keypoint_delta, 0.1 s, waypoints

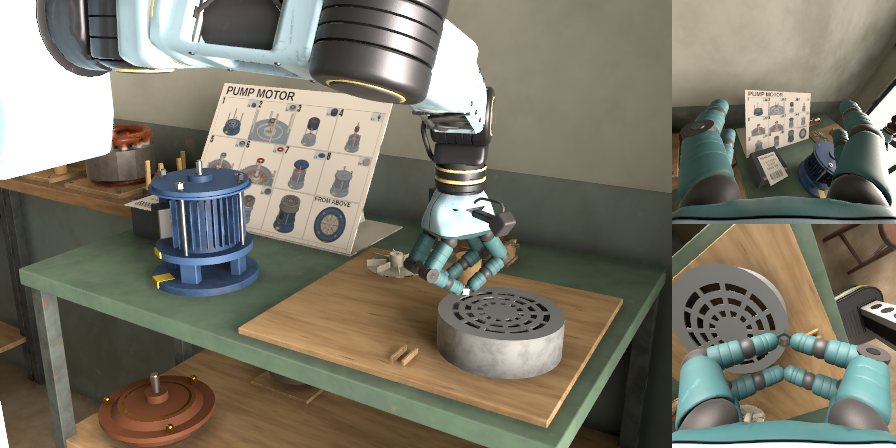R 144 368 822, 0 100 0, -88 0 -47, 9, tips 19 -13 109, 19 13 109, -19 7 108, -19 -7 108. L -514 67 1336, 93 7 35, 36 -31 -88, 112, tips 19 66 131, 19 -66 131, -19 -66 131, -19 66 131. Base. Camera 472, 0 32 95, 100 1 0

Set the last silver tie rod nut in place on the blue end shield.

R415475611493501502504500501t500502499i500498499m500499499r500501499 L499500500501500500501500500 B500500500
